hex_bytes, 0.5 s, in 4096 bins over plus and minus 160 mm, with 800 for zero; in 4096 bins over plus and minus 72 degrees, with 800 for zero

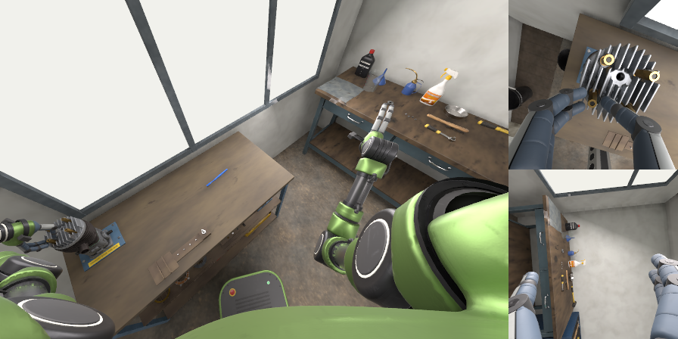R 488 492 563, 46 0 89, 0 -100 0, 126, tips 0 -87 139, 12 86 140, -12 85 140. L -825 754 181, -9 100 3, 55 3 83, 20, tips 0 19 145, 12 -18 147, -12 -19 147. Base. Camera 1029, 0 82 57, 100 0 0

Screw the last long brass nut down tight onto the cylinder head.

80080080080080080000F8008008008008008008008008008037F781A83579017ED5D800800800800800800800800800800800800
